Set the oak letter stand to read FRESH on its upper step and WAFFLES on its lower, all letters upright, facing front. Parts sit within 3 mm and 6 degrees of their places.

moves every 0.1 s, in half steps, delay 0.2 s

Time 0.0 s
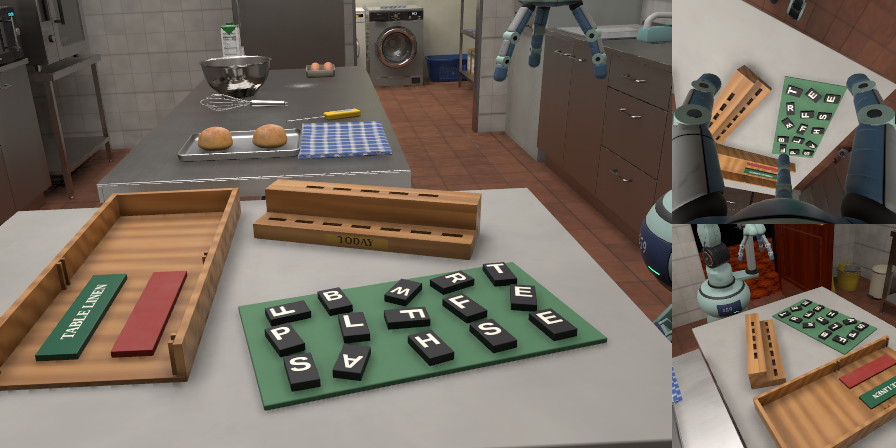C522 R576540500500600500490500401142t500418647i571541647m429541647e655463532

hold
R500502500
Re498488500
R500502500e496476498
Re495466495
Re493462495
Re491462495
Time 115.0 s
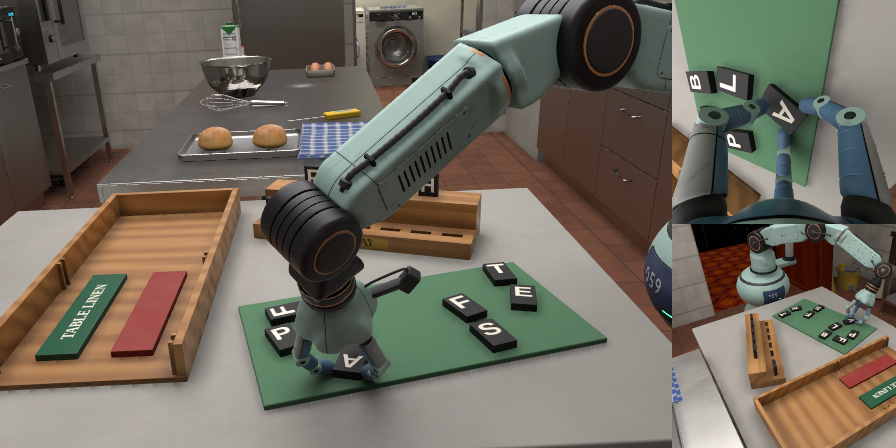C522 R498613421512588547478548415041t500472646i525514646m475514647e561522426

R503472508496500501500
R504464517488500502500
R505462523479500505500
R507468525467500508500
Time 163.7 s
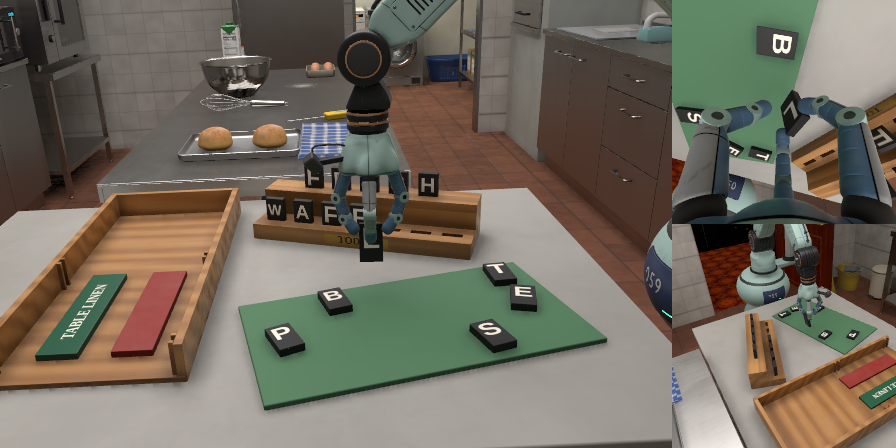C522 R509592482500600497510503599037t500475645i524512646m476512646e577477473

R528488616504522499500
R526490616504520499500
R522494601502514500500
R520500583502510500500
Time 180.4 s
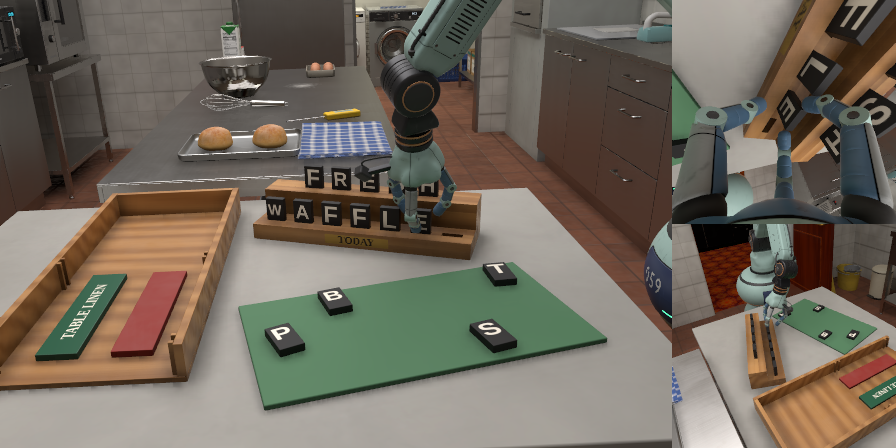C522 R531602513511594533531466589048t500469647i528516647m472516647e578477478

R500494498
R502488498
R502480500
R500472496
R503466472492494497500
R511468445483488494500
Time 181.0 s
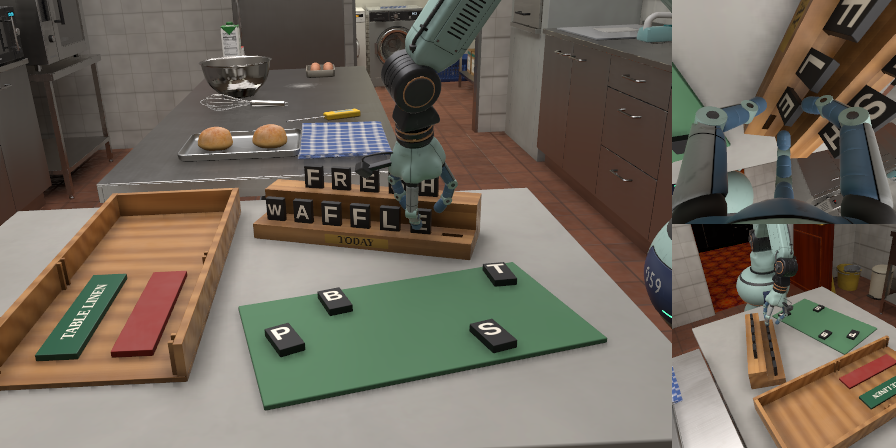C522 R531599512511594533531466588047t500469647i527516647m472516647e581474477

R517480413473482493500
R520498390465476492500
R523510382457470493500
R521514378450466494500
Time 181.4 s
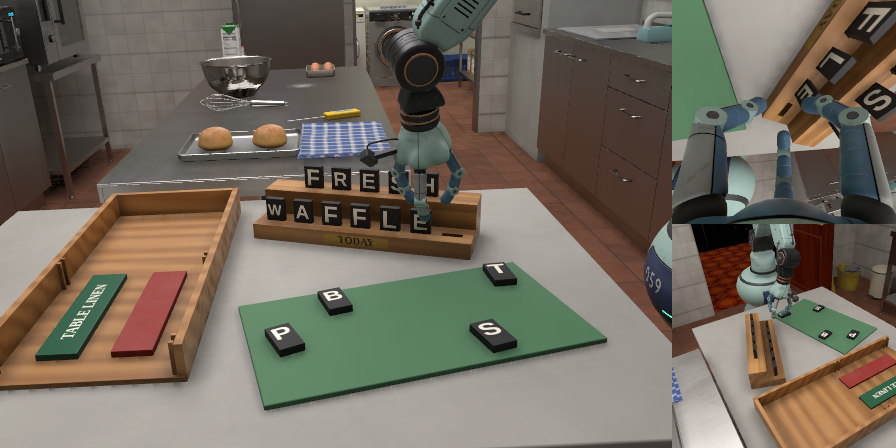C522 R534594498511597520520478595047t500469647i527516647m472516647e586469473

R523516380448466496500
R523518378448466499500
R523520378447468501500
R523522384451470504500
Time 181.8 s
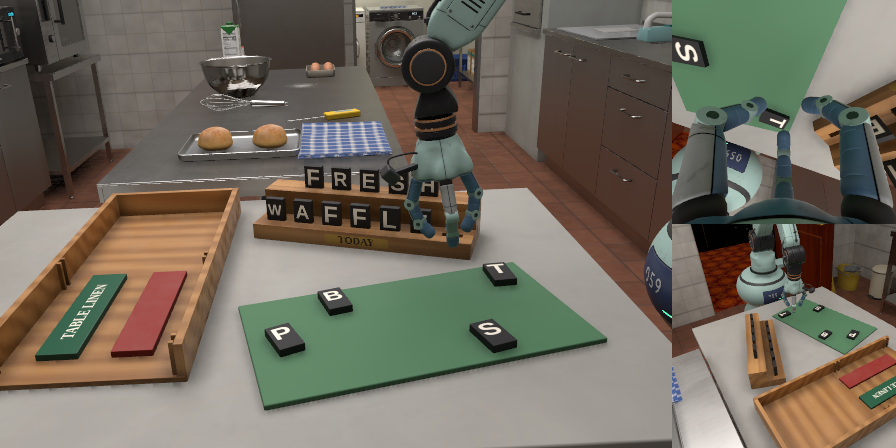C522 R539597471514598489495512599047t500469647i527516647m472515647e586469470

R519524396459476505500
R515526413467482506500
R512530437475488505500
R509530463485492504500
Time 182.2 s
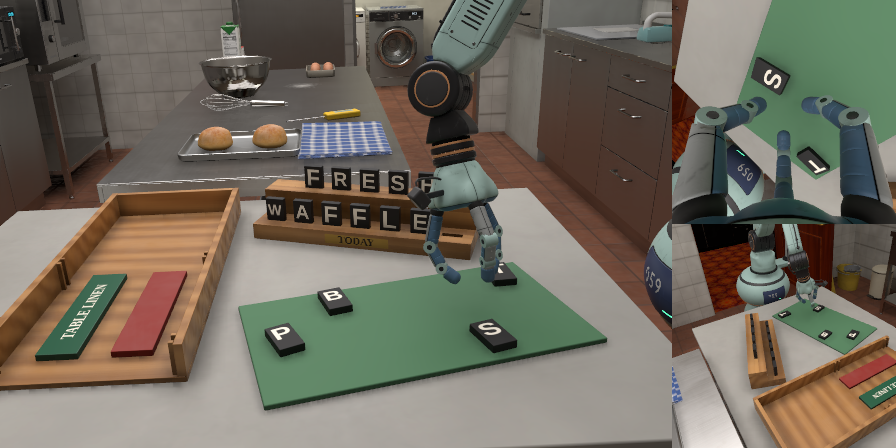C522 R544601446516591462475541588047t500469647i527516647m472515647e581473467

R504520482492496501500
R501510494
hold
R500502500
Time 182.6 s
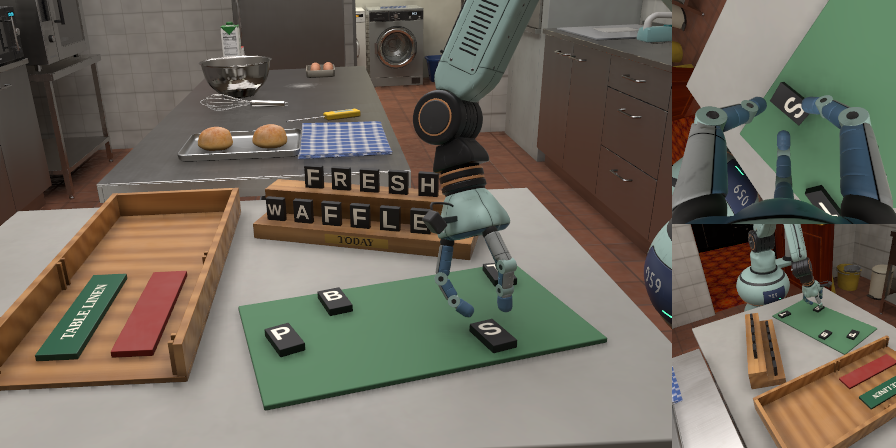C522 R545606439517588455470548582047t500469647i527516647m472515647e577476466

hold
hold
R500510500500502502500
R498520500
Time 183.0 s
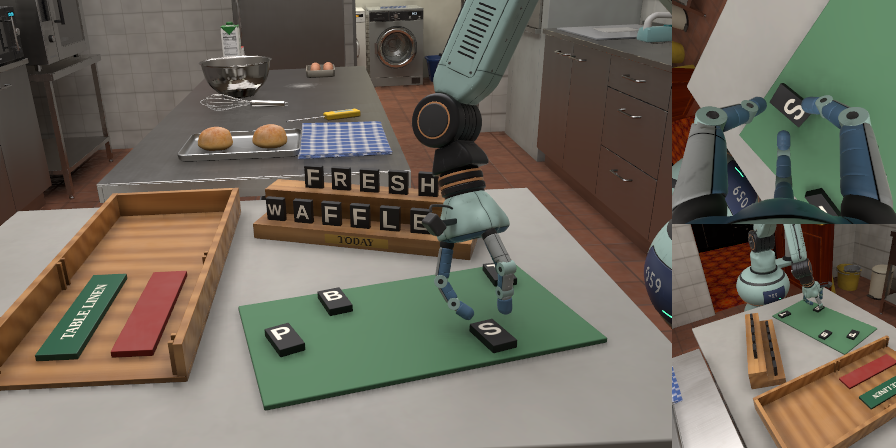C522 R545607439517587455470548582047t500469647i527516647m472515647e577476466

R498528500
R498528500
R500522500
R500512500
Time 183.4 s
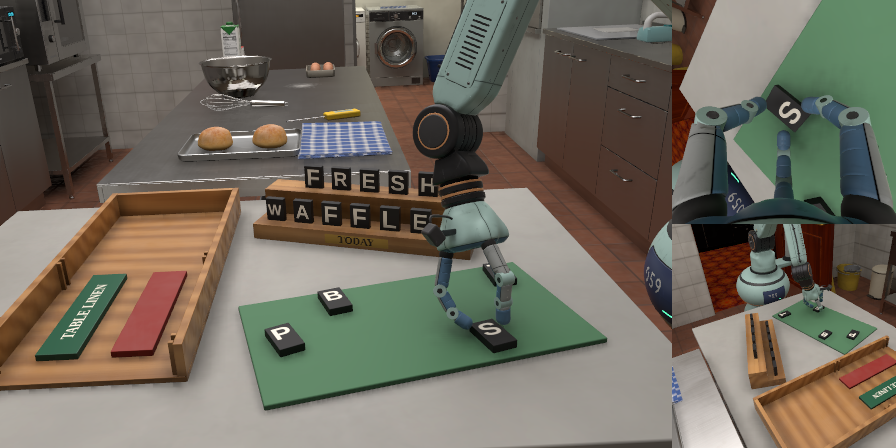C522 R545612439516587454470548582047t500469647i527516647m472515647e574480466

R500506500
Ri501501500m500501500
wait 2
R500502500t500505500i496499501m504499501
R500500500
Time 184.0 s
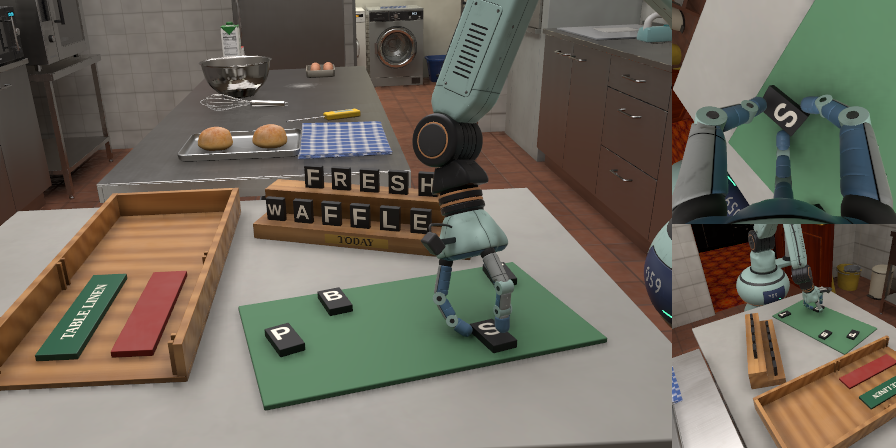C522 R545613439516588454470548582046t500469647i527515646m472515646e573481466

Rt500501499i499500500m501501500
Rt500501499i499500499m502500499
Rt500501500i498499500m503500500
Ri497499500
R500496500
R500492498i497499500m503500500
